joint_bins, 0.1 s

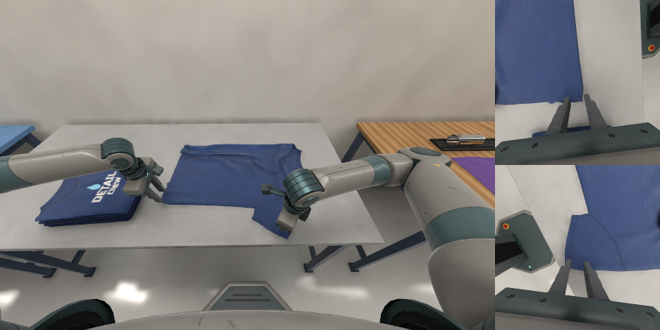R joints 70 35 -92 143 65 -99 49, 372 -136 859, 9 -4 -99, 85 -52 10, 32. L joints 79 67 -96 126 71 -76 -29, 487 352 860, 11 0 -99, -99 0 -11, 34. Torso joints 711. Base. Head 0 48. Camera 134 1 1434, 67 0 -75, 0 -100 0

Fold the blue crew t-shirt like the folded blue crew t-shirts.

128 128 128 128 128 128 128 63 128 128 128 128 128 128 128 69 128 128 128 128 128 128
